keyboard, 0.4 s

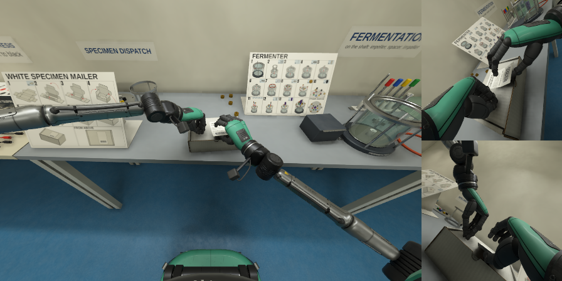R 35 370 393, -43 58 69, -30 -81 50, 31, tips 15 24 124, 21 70 125, 4 70 125, -12 71 122, -28 72 109. L -45 391 411, 14 98 13, -71 19 -68, 0, tips 15 -47 122, 22 -54 126, 4 -50 124, -13 -51 122, -27 -53 109. Base. Head 0 40. Camera 1295, 0 73 68, 100 0 0

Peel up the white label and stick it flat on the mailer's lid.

R> d3 w1 ring 0 -1 0 little 0 -1 0
